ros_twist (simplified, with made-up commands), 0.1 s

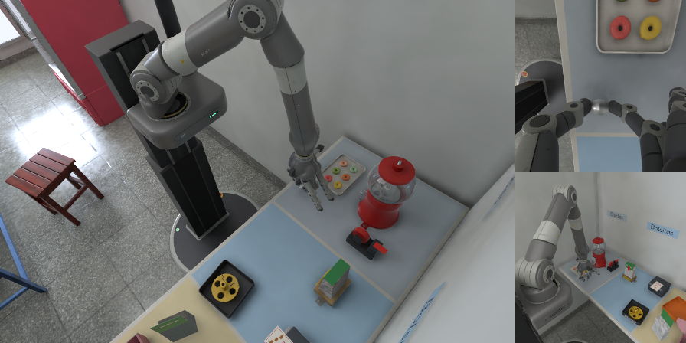R 436 237 59, 0 1 -100, 100 -6 0, 23, tips 0 -25 175, 30 111 168, 0 21 177, -30 111 168. Base. Camera 844 -280 1012, -49 37 -79, 70 71 -10

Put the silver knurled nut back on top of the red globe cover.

twist: {linear: {x: 0.022, y: 0.009, z: 0.203}, angular: {x: -0.03, y: -0.02, z: 1.14}}
gripper: {position: 0.008}
thumb: {thumb_x: 0.000, thumb_y: 0.000, thumb_z: 0.000}
index: {index_x: 0.000, index_y: 0.000, index_z: 0.000}
middle: {middle_x: 0.000, middle_y: 0.000, middle_z: 0.000}
ring: {ring_x: 0.000, ring_y: 0.000, ring_z: 0.000}
cmd_vel: {linear: {x: 0.000, y: 0.000}, angular: {z: 0.00}}
